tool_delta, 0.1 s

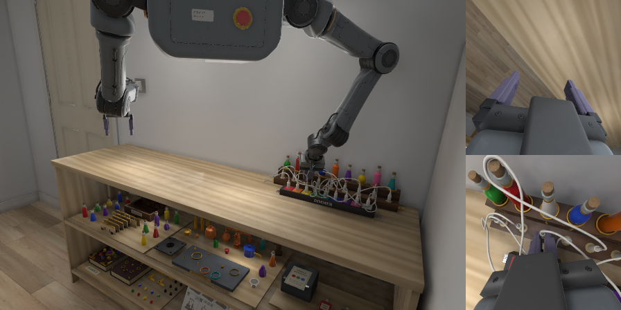R 335 412 1137, 5 82 57, 100 0 -10, 9. L -511 273 1264, 0 100 0, 98 0 21, 94. Base. Camera 479, 1 28 96, 100 -3 0

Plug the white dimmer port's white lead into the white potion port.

R494499506500500500491 L500500500 B500500500
